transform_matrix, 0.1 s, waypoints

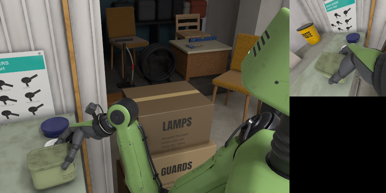R 566 -33 1028, 30 68 -67, 85 -51 -14, 81, tips 16 -3 125, 21 93 126, 4 94 126, -13 91 122. Camera 116 346 1483, 40 -80 -45, -89 -45 0
matrix: 0.432 0.852 0.296 0.566 0.533 -0.506 0.679 -0.033 0.728 -0.135 -0.672 1.028; gripper: 0.081; thumb: 0.016 -0.003 0.125; index: 0.021 0.093 0.126; middle: 0.004 0.094 0.126; ring: -0.013 0.091 0.122

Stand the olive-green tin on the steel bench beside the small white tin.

matrix: 0.432 0.852 0.296 0.565 0.532 -0.506 0.679 -0.032 0.728 -0.136 -0.672 1.019; gripper: 0.067; thumb: 0.017 0.030 0.126; index: 0.020 0.069 0.125; middle: 0.004 0.080 0.124; ring: -0.013 0.087 0.122
